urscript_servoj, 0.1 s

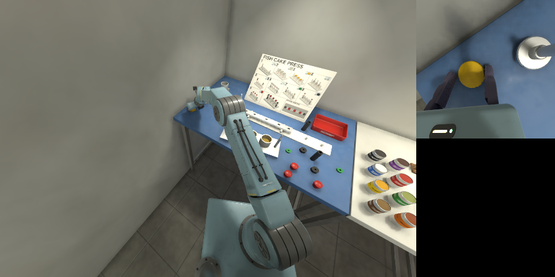R joints -26 65 1 54 11 32 141, 756 378 17, 42 39 -82, 67 -74 0, 56. Torso joints 506. Camera 14 194 637, 61 8 -79, 13 -99 0
servoj([-0.4532, 1.1423, 0.0123, 0.9484, 0.1875, 0.5601, 2.4691])
rq_move(56)
set_torso([0.506])

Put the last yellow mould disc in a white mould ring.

rq_move(198)
